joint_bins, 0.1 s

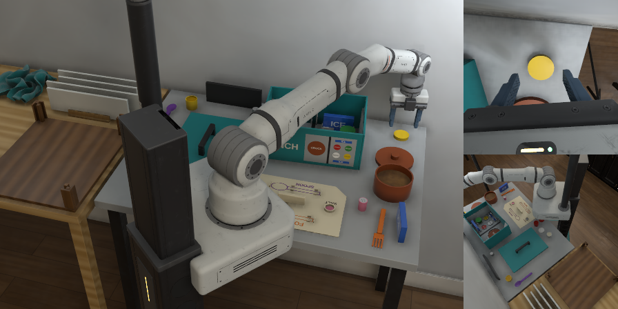R joints -10 76 38 0 66 -40, 799 130 56, 0 0 -100, 77 -64 0, 68. Torso joints 562. Base. Camera -532 -896 1177, 43 66 -62, 84 -55 -1

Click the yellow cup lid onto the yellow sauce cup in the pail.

128 132 125 128 127 128 132 128 128 128 128
